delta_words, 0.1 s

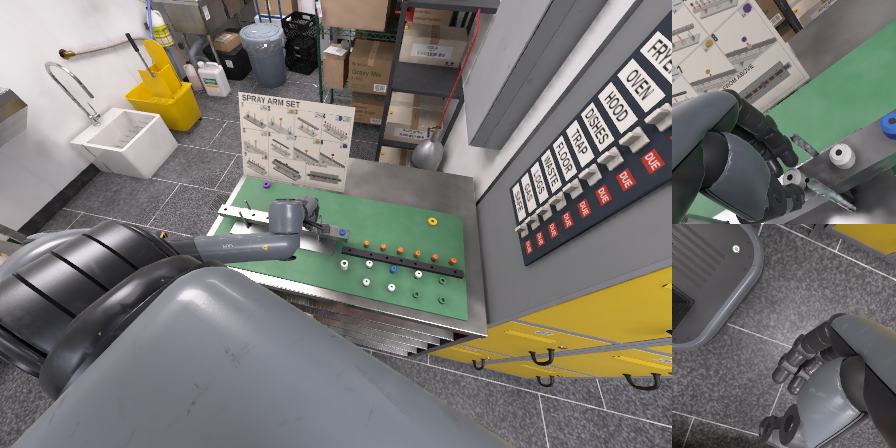R 272 917 -273, -40 62 -67, 31 78 54, 32, tips 17 23 124, 26 71 125, 6 71 124, -15 71 121. L -76 632 411, 0 100 2, -16 2 -99, 15, tips 17 -30 124, 25 -62 125, 6 -62 125, -13 -40 66. Base. Head 31 57. Camera 1619, 0 84 54, 100 0 0

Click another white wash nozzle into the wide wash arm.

R right 0 close 1t500500500i500500499m500499500r500500500 L right 0 close 8t500496500i500504500m500505500r500500501
